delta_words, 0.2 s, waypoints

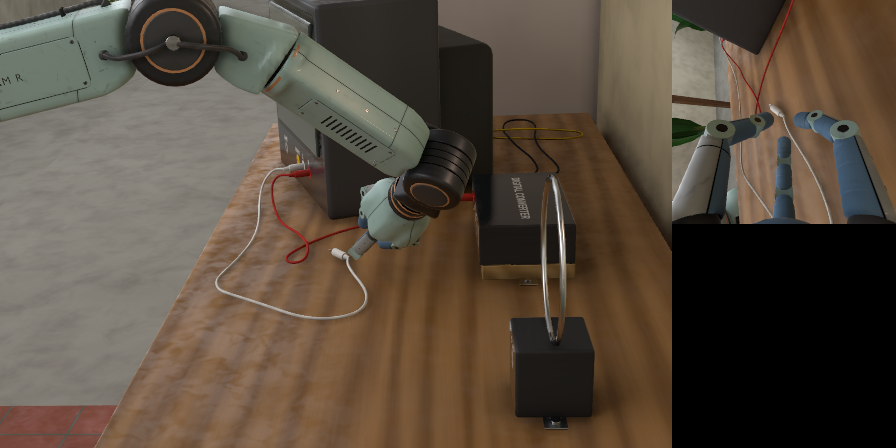R 19 516 1307, -33 61 72, 25 79 -55, 28, tips 0 -22 146, 19 11 146, -19 11 146. Base. Camera 569, -2 35 94, 100 6 0

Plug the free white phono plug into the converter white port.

R left 9 down 6 near 9 tipaway 3 ccw 3 tipleft 1 close 1t500500500i500500500m500500500 B500500500
